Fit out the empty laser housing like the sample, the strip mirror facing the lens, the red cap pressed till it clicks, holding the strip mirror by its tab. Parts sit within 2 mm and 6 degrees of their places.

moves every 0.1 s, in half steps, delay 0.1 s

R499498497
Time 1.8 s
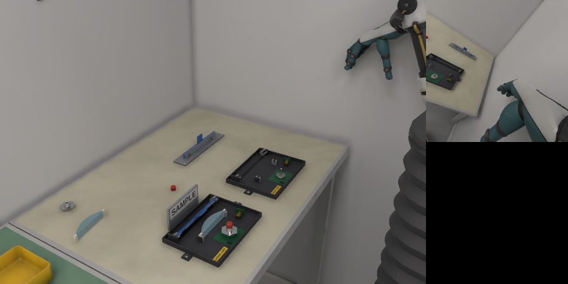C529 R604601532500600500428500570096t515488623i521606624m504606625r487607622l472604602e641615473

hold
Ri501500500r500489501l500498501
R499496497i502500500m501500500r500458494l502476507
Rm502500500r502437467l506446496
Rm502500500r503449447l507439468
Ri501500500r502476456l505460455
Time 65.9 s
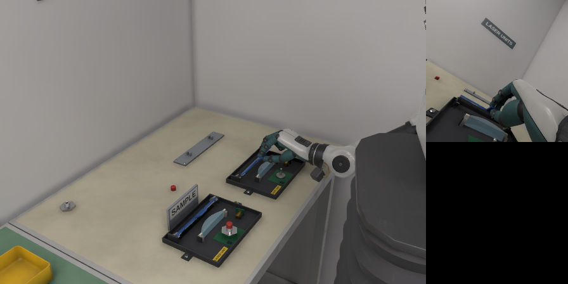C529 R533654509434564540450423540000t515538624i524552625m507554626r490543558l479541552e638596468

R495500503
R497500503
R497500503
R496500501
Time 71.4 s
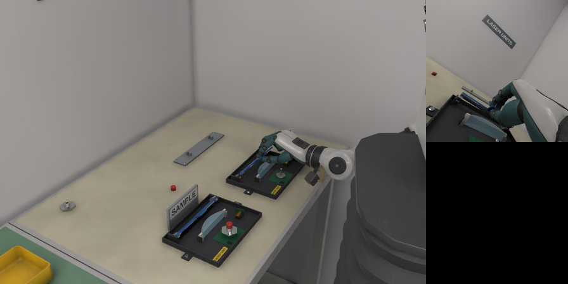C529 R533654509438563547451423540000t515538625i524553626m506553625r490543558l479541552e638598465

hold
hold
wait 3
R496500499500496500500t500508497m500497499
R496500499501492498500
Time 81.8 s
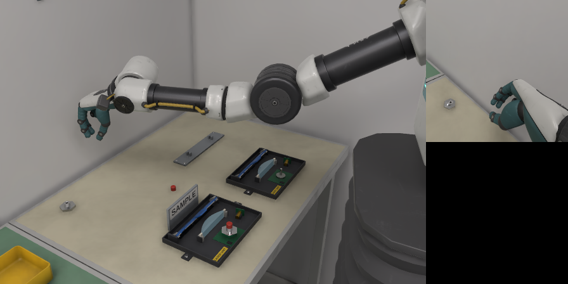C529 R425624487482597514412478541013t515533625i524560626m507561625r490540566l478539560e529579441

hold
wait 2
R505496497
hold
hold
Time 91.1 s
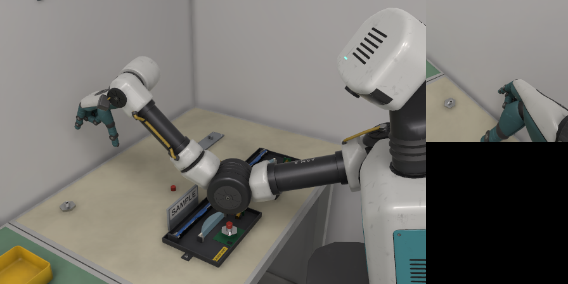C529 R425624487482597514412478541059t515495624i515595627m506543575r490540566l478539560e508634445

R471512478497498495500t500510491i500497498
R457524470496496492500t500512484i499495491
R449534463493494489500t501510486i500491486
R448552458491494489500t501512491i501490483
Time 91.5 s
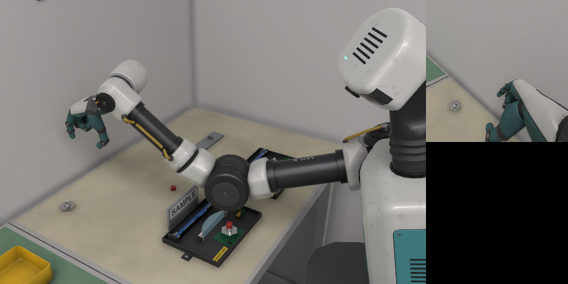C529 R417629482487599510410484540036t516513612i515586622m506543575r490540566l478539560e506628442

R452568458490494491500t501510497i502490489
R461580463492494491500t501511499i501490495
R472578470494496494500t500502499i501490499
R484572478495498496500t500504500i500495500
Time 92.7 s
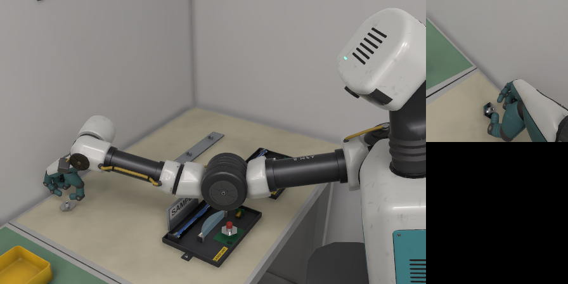C529 R405662472497600501407497535012t517526606i518565607m506543573r490540565l479539559e505627439

R503500497t500502500i500501500
hold
hold
hold
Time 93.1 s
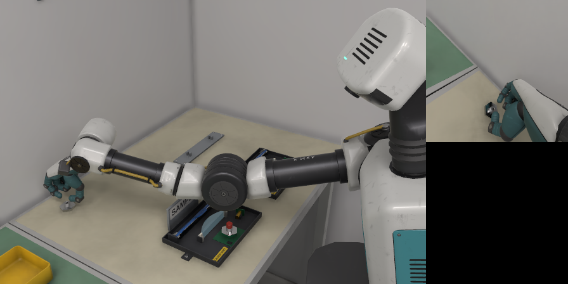C529 R405663472497600501407496536011t517528606i518566608m506543574r490540566l479539560e505628439

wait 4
R505500497
R504504499
R504510499
R504512499
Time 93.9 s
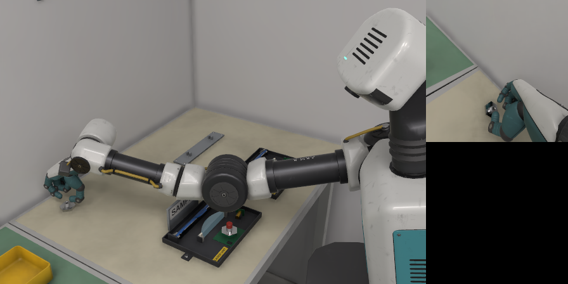C529 R405663472497600501407496536011t517528606i518566608m506543574r490540566l479539560e505628439

R503514497
R503512497
R503508497
hold
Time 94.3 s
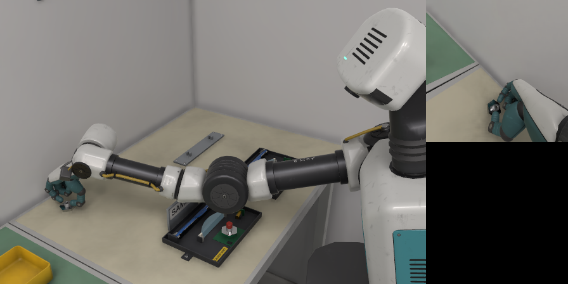C529 R406667472497600501407497536011t517528606i518566608m506543574r490540566l479539560e506630439

R503498497
Rt500504500i500495500
hold
hold
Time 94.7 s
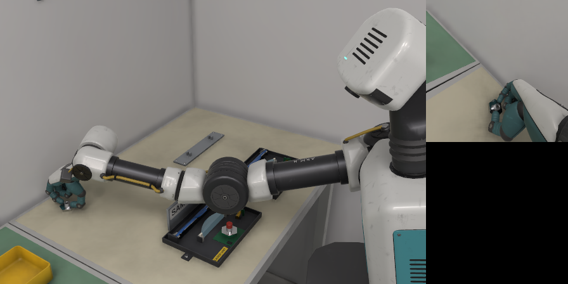C529 R406668472497600501407496536008t517530606i518564608m506543574r490540566l479539560e506630439

Rt501502500i501495500
Rt501502500i501495500
Ri501495500
Ri500499500
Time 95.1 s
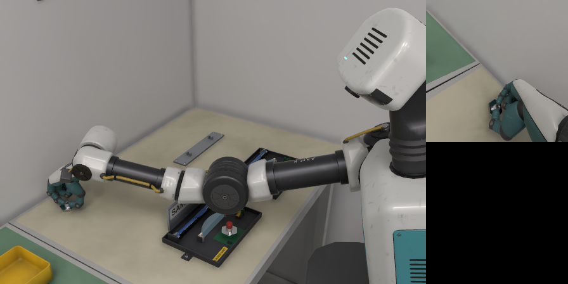C529 R405668472497600501407496536003t518533606i519559608m506543574r490540566l479539560e506630439

Rt500501499i500498499r500500499l500500499
Rt500503498i500496497m500500497r500500497l501500497
hold
R503496499t500504498i501495498m500500497r500500497
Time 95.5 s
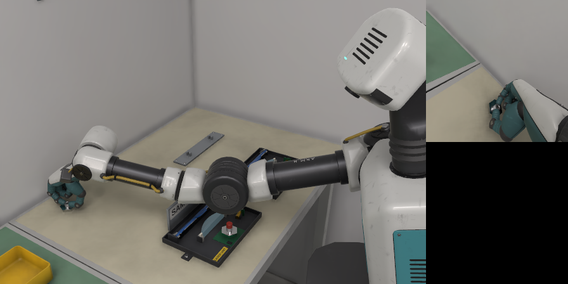C529 R406668472497600501407497536002t518534606i518558607m506543572r490540564l479539558e506630439

R503492499m500500497r500500497l501500498
R503486499m500500497l501500498
R503482499m500500497r500500497l500500498
R505478497m500500497r500500497l500500498
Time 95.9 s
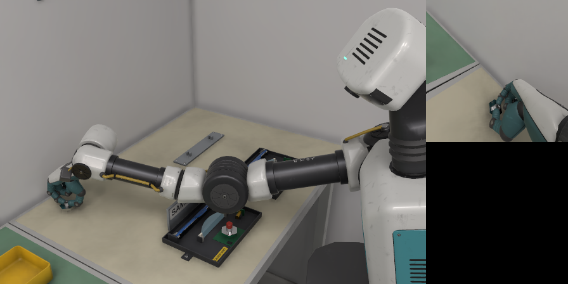C529 R405666472497600501407496536001t518534606i519558608m506543568r490540561l479539555e506629439

R505478497
R503478497t500503499m500500497r500501497l500501498
R503484497
R503490497
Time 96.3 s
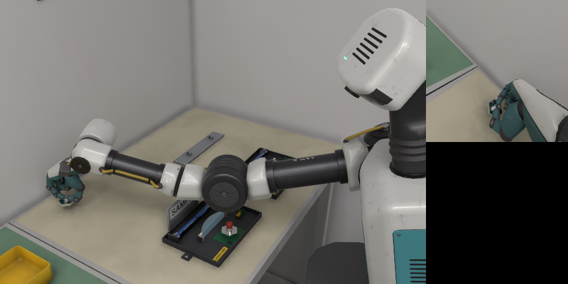C529 R406663472497600501407496536001t518534606i519558608m506543565r490541557l479540552e505628439

Rm500501499r499501499l500501499
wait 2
R503486497m500501499r500502499l500501499
R505474497
R511450499
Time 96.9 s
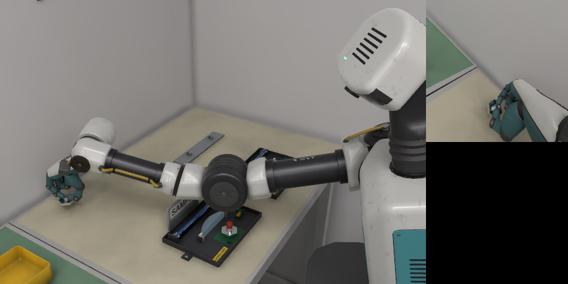C529 R406661472497600501407497536002t518534606i519558608m506545563r490542556l478542551e505628439

R518434502500502500500
R534420506500504500500
R549418509500506500500
R562424511500508500500
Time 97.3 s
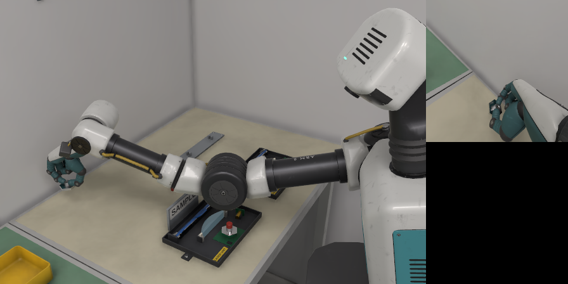C529 R409650473496600501407496537002t518534606i519558608m506545563r490543556l478542551e505628439

R567434513501508498500
R571446514501510498500
R567456513501510498500
R551470510
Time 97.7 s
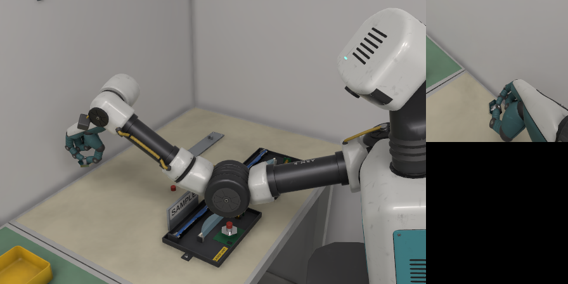C529 R424635476496600502410496544002t518534606i519558608m506545563r490543556l478542551e508634440

R532482506499504497500
R516492501
hold
hold
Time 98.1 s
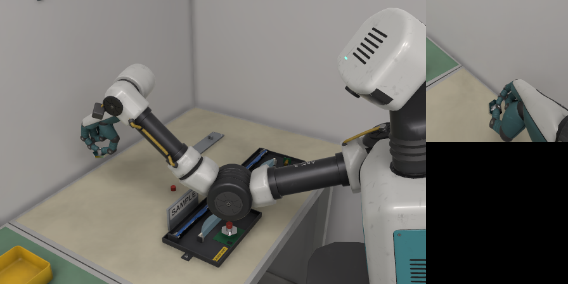C529 R430632477497600501411497546002t518534606i519558608m506545563r490543556l478542551e508635441

hold
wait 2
R501498498
Re504496501
Re508492500
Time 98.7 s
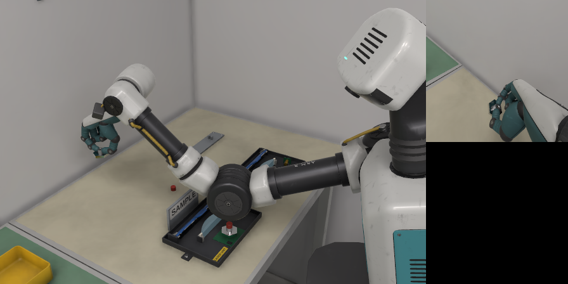C529 R430632477497600501411497546002t518534606i519558608m506545563r490543556l478542551e508635441

Re511488499
Re513488500
Re513486498
Re515484498
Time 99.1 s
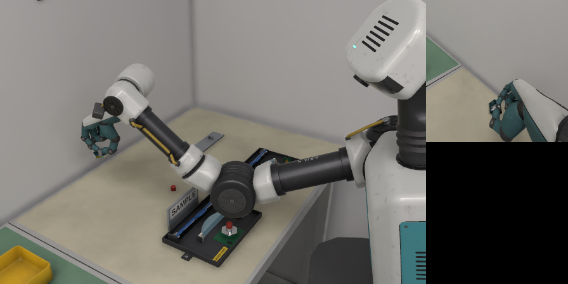C529 R430632477497600501411497546002t518534606i519558608m506545563r490543556l478542551e510633441

Re515482498
R501500498e517478499
Re520476498
Re520474498
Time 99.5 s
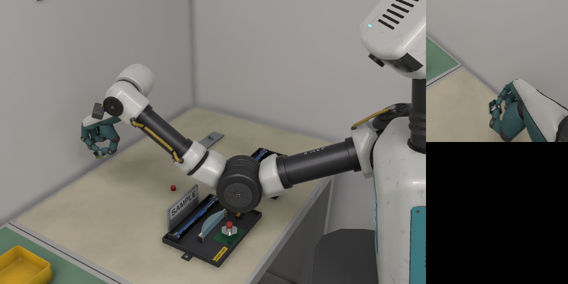C529 R430632477497600501411497546002t518534606i519558608m506545563r490543556l478542551e514628440

Re520474498
Re520472498
Re520470498
Re518468497
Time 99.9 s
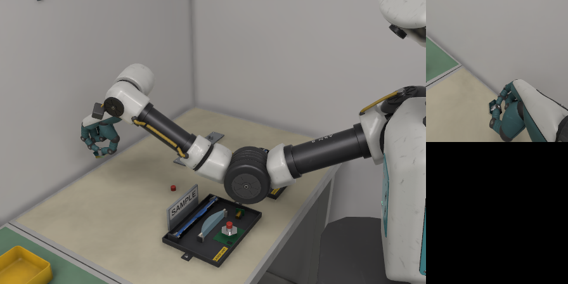C529 R430632477497600501411497546002t518534606i519558608m506545563r490543556l478542551e518622439

Re518468497
Re517468499
Re515468498
Re515468498
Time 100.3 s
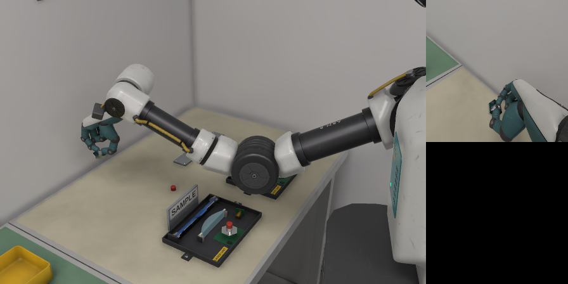C529 R430632477497600501411497546002t518534606i519558608m506545563r490543556l478542551e520617439

Re515468498
Re513466498
R503496497e513464500
Re513462500
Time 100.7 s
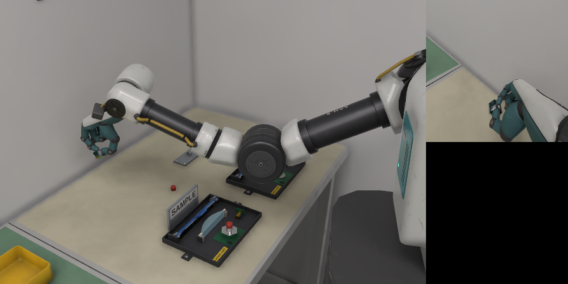C529 R430632477497600501411497546002t518534606i519558608m506545563r490543556l478542551e524608438

Re511460499
Re511460499
R501496498e508458500
Re508458500
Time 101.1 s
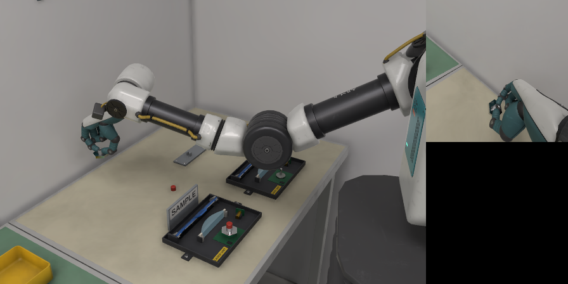C529 R430632477497600501411497546002t518534606i519558608m506545563r490543556l478542551e526602438

Re508460500
Re506460500
Re506460502
Re504458501
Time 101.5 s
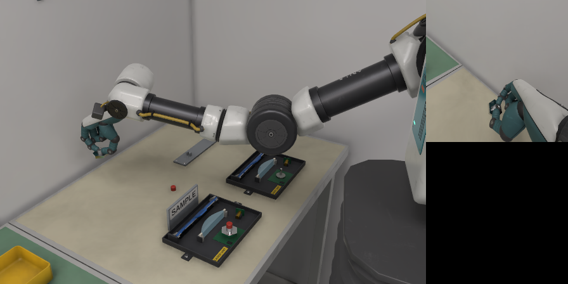C529 R430632477497600501411497546002t518534606i519558608m506545563r490543556l478542551e527594438

R503494499e504456501
Re501456503
Re501462503
Re499470502
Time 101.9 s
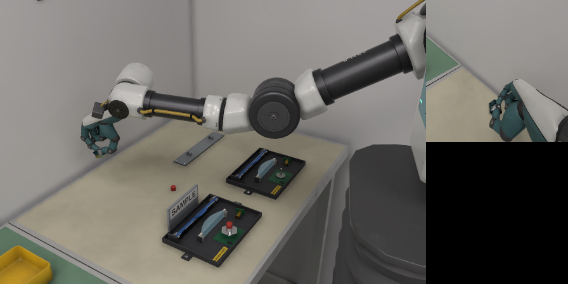C529 R430632477497600501411497546002t518534606i519558608m506545563r490543556l478542551e528585438

Re499478502
Re499480502
hold
R501492496e497488501
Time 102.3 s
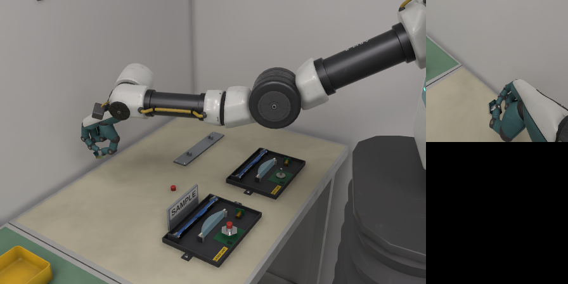C529 R430632477497600501411497546002t518534606i519558608m506545563r490543556l478542551e528580438

Re497490501
hold
hold
hold
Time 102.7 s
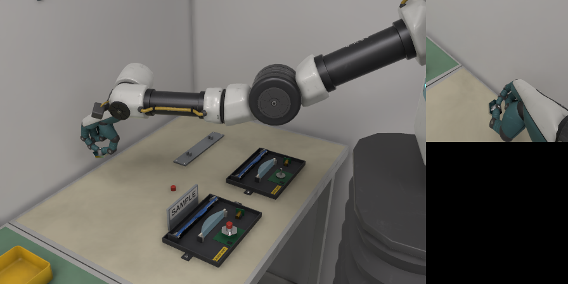C529 R430632477497600501411497546002t518534606i519558608m506545563r490543556l478542551e528578438

hold
R504494499
R506492500
R511492499
R515490500502502501500
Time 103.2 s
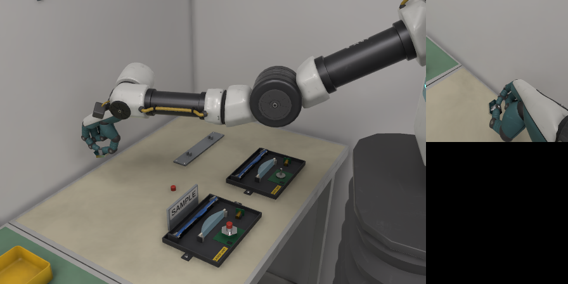C529 R431632478497600501411497546002t518534606i519558608m506545563r490543556l478542551e528579438

R522486503500504500500
R530484503500504500500
R540480506500506500500
R552480508500506500500
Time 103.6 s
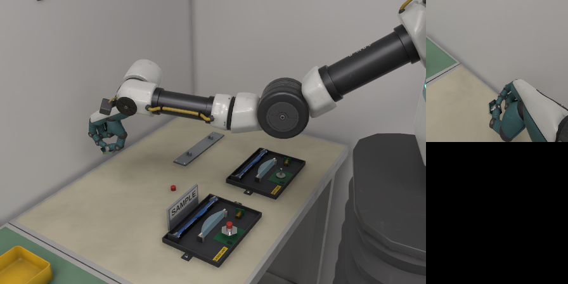C529 R437629479497600502413497549002t518534606i519558608m506545563r490543556l478542551e534587437

R563476512500508500500
R573478515500510500500
R584478518500512500500
R595480519500512500500
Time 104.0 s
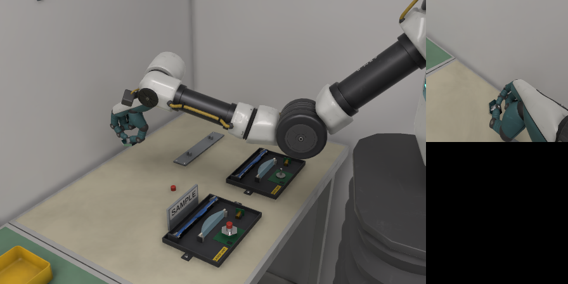C529 R452625482496600502416496555002t518534606i519558608m506545563r490543556l478542551e545598437

R600484521501514498500
R604486522501514498500
R608490524501514498500
R610496524500516500500
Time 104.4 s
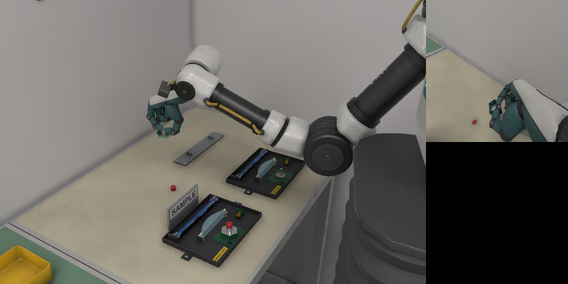C529 R474623487497600503422496563002t518534606i519558608m506545563r490543556l478542551e560609440

R610500524498516499500
R610504524499514497500
R610510524501514498500
R610514524500516500500i501494497
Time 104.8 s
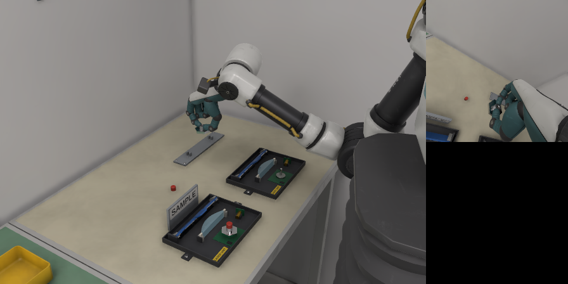C529 R498625492497600503430496571002t518534606i519558608m506545563r490543556l478542551e582615447

R607520521500516500500
R606526523500514500500
R602532522501514498500
R600540523501514498500
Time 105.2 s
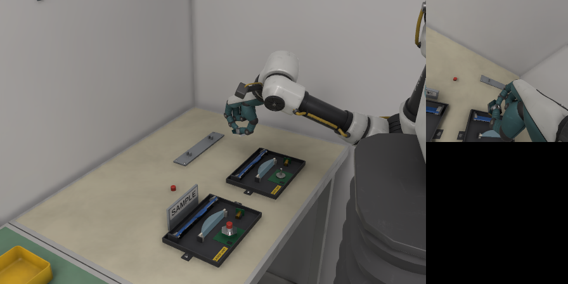C529 R520631497497600503438496578002t518534606i519558608m506545563r490543556l478542551e610611459

R592548521500514500500
R583556518498512499500
R571564514498510499500
R553566510500508500500
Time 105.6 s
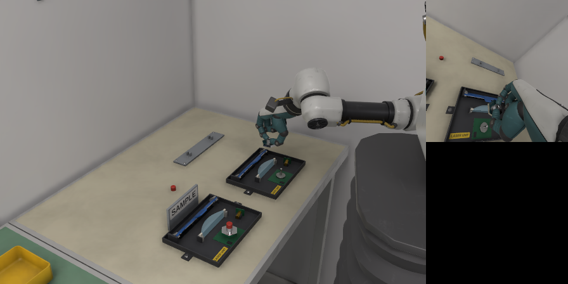C529 R537641501498600503445496583002t518534606i519558608m506545563r490543556l478542551e630601468

R536562507
R520554502501504498500
R510540501
R504528501
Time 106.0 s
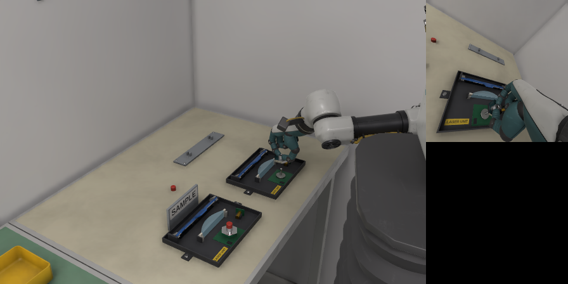C529 R545655502498600503448497585002t518534606i519558608m506545563r490543556l478542551e637599463

R500518500
R498512499
R496504499
R498502499
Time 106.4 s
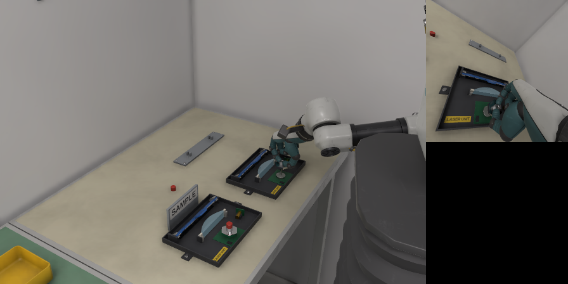C529 R545658503498600503448497585002t518534606i519558608m506545563r490543556l478542551e637601461

hold
R499498497
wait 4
R496498499
R494498500
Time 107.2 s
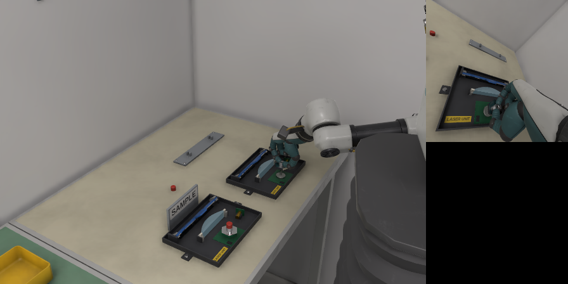C529 R545658503498600503448496585002t518534606i519558608m506545563r490543556l478542551e637601461

hold
R496498499
hold
R499498497
hold
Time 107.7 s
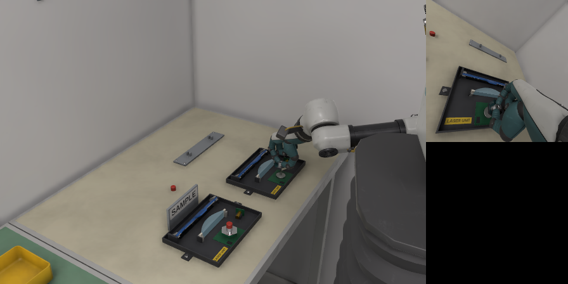C529 R544658503498600503448496585002t518534606i519558608m506545563r490543556l478542551e636602461

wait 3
R499498497501502503500
R501500498503504503500
R501502498503504503500
hold
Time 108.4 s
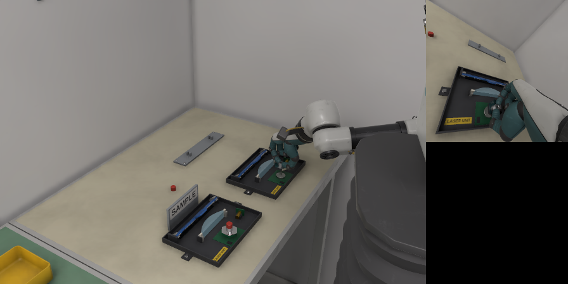C529 R545659503496600505450494586002t518534606i519558608m506545563r490543556l478542551e637602459

R499502497
R499502497500502500500
R498502499
R496504499
